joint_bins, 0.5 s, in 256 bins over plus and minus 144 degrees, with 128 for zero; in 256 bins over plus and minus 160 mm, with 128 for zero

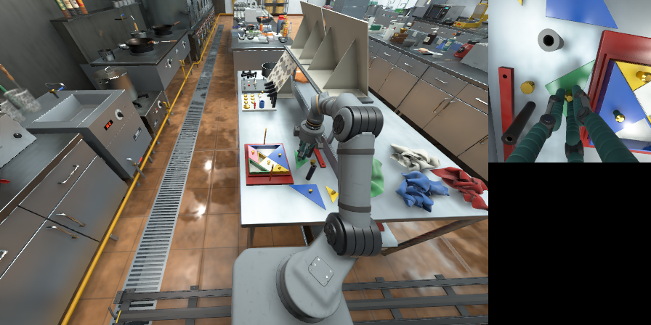R joints 52 -49 39 77 -21 76 -76, 590 -145 897, 0 0 -100, -78 62 0, 15. Torso joints 680. Base. Camera 18 166 1512, 66 -2 -75, -3 -100 0

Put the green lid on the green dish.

121 126 120 126 123 141 179 15 128 128 128 128
